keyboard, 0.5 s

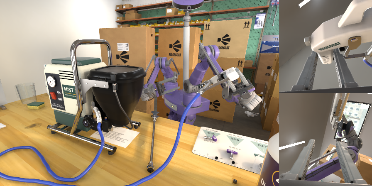R 194 220 831, 70 -46 -55, 30 88 -36, 48. L 353 126 593, -68 -62 -40, -74 59 33, 32. Camera 447, 0 31 95, 100 1 0

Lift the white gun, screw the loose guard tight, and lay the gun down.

R> a58 r10 w67 k3 e2 j2 z22 L> a53 r2 s19 k12 q1 l26 x32
